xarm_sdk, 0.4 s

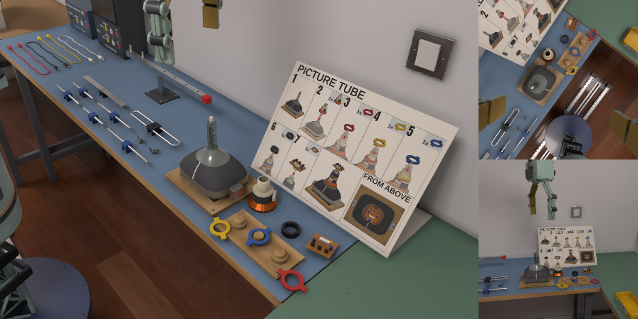R 575 261 405, -1 0 -100, 12 -99 0, 176. Base. Camera 1012 -377 710, -37 71 -60, 88 47 1
arm.set_servo_cartesian([574.7, 260.6, 404.7, 179.8, 0.5, 6.8])
arm.set_gripper_position(850)
base.move(0.0, 0.0, 0.0)

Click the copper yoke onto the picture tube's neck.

arm.set_servo_cartesian([622.4, 292.5, 307.3, 179.9, 0.2, 18.7])
arm.set_gripper_position(589)
